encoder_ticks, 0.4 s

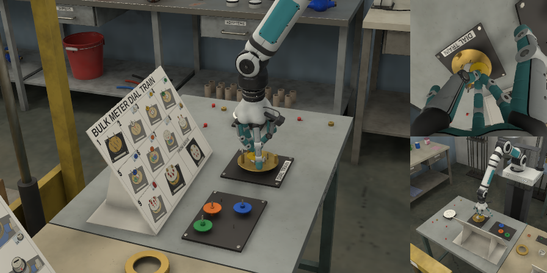R joints 7 47 101 -5 33 -8, 587 -75 90, -2 -5 -100, 99 11 -3, 0, tips 0 -6 147, 94 -31 142, 5 7 147, -6 8 147, -94 -31 143. Torso joints 824. Base. Camera 148 1213 852, 37 -80 -47, -92 -40 -4
2125,2584,3193,1987,2426,1952,0,0,-6,147,94,-31,142,5,7,147,-6,8,147,-94,-31,143,824,0,0,2048

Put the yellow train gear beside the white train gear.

2126,2599,3188,1986,2416,1954,0,0,-1,144,94,-31,143,1,2,143,-2,3,143,-94,-31,143,824,0,0,2048
